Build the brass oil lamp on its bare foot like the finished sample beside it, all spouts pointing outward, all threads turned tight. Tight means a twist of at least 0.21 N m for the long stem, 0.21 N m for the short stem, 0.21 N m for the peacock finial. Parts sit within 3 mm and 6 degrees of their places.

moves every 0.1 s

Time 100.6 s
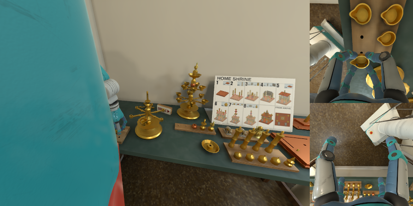C528 R563537220500600499443501582126t500427623i572500623m500572623r428500623e604486162 L455582346500600500441500580027t500521623i520500623m500480623r480500623e415467351 E560528

L500460496500485500500m500512495
L511456496500481500500t500492497i488500495m500513495r511500496
L525455495499478500500t500491496i487500494m500514494r512500495
L538461495499477500500
L547469495500476500500
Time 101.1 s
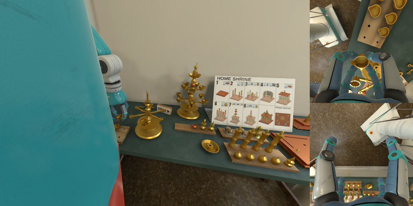C528 R563537220500600499443501582126t500427623i572500623m500572623r428500623e604486162 L465560344500600499416500554027t500520623i520500623m500480623r480500623e420449350 E560528

L553479496500476500500
L557487498500476500500
L557495502500475500500
L555501507500476500500
L548505512500479500500
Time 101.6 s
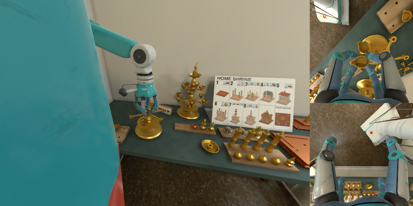C528 R563537220500600499443501582126t500427623i572500623m500572623r428500623e604486162 L495554344500600499401500511027t500520623i520500623m500480623r480500623e428476356 E560528

L539508516500483500500
L527507515501488500500
L515504511501494499500
L507502506500498499500
hold
